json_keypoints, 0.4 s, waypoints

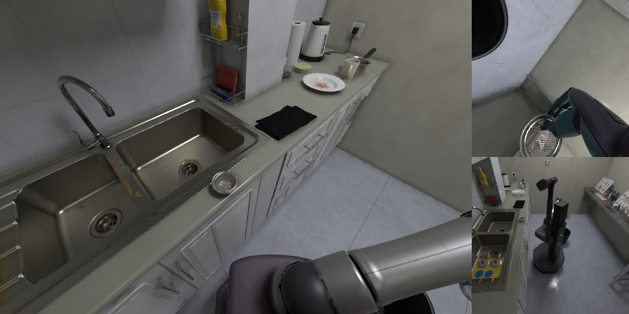R 135 -632 608, -51 -86 -8, 82 -46 -33, 0, tips 13 39 125, 19 49 122, 4 51 122, -10 40 66, -21 39 59. Base. Head 2 48. Camera 19 154 1335, 67 2 -74, 4 -100 0
{"arm": {"points": [195.7, -528.7, 617.6, 126.4, -626.9, 611.6, 142.8, -636.1, 604.9], "thumb": [13.3, 38.5, 124.9], "index": [18.5, 49.2, 121.6], "middle": [4.0, 50.7, 122.4], "ring": [-9.6, 40.5, 65.8], "little": [-21.3, 39.0, 59.3]}, "base": [0.0, 0.0, 0.000], "head": [0.036, 0.839]}

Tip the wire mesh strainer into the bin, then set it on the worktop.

{"arm": {"points": [196.1, -521.9, 721.6, 133.3, -615.0, 678.2, 150.5, -620.4, 669.5], "thumb": [19.4, 55.9, 118.6], "index": [19.4, 39.9, 117.0], "middle": [4.4, 46.7, 120.1], "little": [-21.1, 39.1, 59.4]}, "base": [-0.2, 0.1, 0.000]}
